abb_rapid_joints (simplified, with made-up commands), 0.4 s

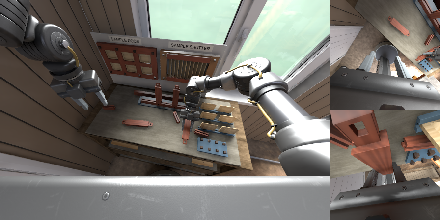R joints 85 11 -126 76 -60 39 -13, 430 -136 76, -58 12 -81, -21 -98 0, 40. L joints 136 41 -113 137 -71 29 21, 379 260 389, 0 0 -100, 29 -96 0, 56. Torso joints 761. Base. Head 0 54. Camera 123 0 707, 58 0 -81, 0 -100 0
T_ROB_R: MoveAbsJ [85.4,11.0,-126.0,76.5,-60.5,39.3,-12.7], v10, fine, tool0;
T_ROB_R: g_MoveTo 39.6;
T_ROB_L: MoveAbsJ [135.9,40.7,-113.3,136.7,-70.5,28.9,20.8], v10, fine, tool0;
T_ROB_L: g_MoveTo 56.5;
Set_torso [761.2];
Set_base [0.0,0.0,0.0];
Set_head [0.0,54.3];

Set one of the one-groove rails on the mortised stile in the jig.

T_ROB_R: MoveAbsJ [91.4,16.2,-122.3,90.5,-59.1,19.9,-4.1], v150, fine, tool0;
T_ROB_R: g_MoveTo 29.6;
T_ROB_L: MoveAbsJ [136.0,40.7,-113.3,136.8,-70.5,28.9,21.0], v10, fine, tool0;
Set_head [0.1,54.3];
